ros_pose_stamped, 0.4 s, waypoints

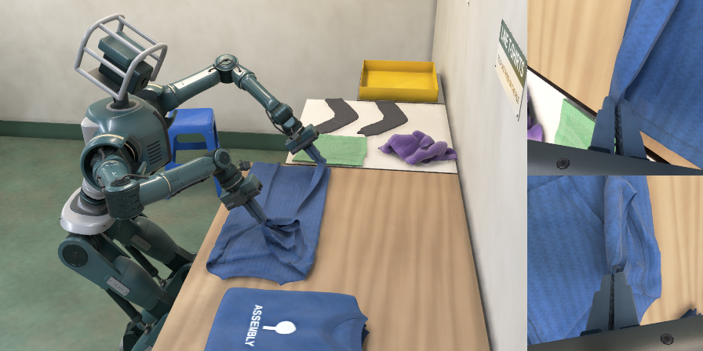R 481 -281 897, 56 -4 -82, 82 -8 57, 2. L 633 194 850, 62 -7 -78, -78 6 -62, 4. Base. Camera 662 -1841 1836, -10 88 -46, 100 10 -2
right_pose: {position: {x: 0.4808, y: -0.2809, z: 0.8965}, orientation: {x: 0.706, y: 0.643, z: 0.204, w: 0.214}}
right_gripper: {position: 0.0019}
left_pose: {position: {x: 0.6334, y: 0.1939, z: 0.8502}, orientation: {x: -0.638, y: 0.695, z: -0.249, w: 0.218}}
left_gripper: {position: 0.0037}
base: {forward: 0.0000, left: 0.0000, turn_left: 0.000}

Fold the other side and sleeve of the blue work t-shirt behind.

right_pose: {position: {x: 0.4647, y: -0.2800, z: 0.8659}, orientation: {x: 0.701, y: 0.639, z: 0.217, w: 0.228}}
right_gripper: {position: 0.0016}
left_pose: {position: {x: 0.6293, y: 0.1944, z: 0.8410}, orientation: {x: -0.634, y: 0.690, z: -0.262, w: 0.229}}
left_gripper: {position: 0.0010}
base: {forward: 0.0002, left: 0.0000, turn_left: 0.001}
